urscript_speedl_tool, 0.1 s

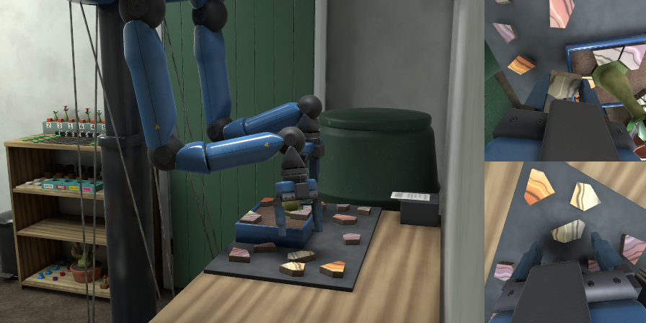R 140 457 1352, 9 95 -29, -95 0 -31, 88. L 198 411 1679, 0 100 0, -61 0 -79, 54. Base. Camera 546, 0 20 98, 100 1 0

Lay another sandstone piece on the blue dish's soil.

speedl(in_tool([0.003, 0.018, 0.075, -0.02, 0.11, -0.06]), a=5) # right
rq_move(17) # right
speedl(in_tool([0.013, 0.032, 0.000, -0.08, 0.01, -1.69]), a=5) # left
rq_move(136) # left
set_base([0.000, 0.000, 0.00])
